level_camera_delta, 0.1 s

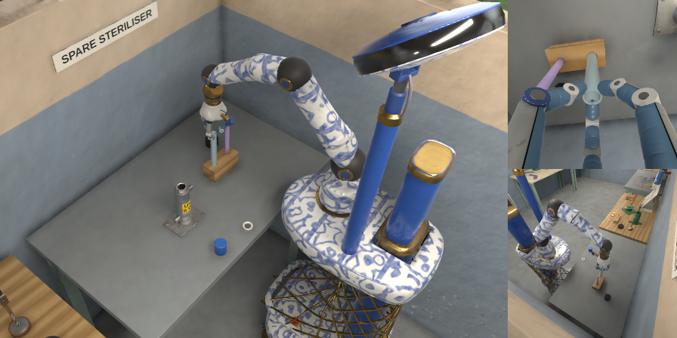R -92 1243 1318, -1 100 1, -97 -1 -25, 17, tips 0 -16 146, 14 8 146, -15 9 146. Base. Camera 1462, 3 73 68, 100 -4 0

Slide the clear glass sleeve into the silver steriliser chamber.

R500497500500500500485t500513494i484492491m516491491 B500500500
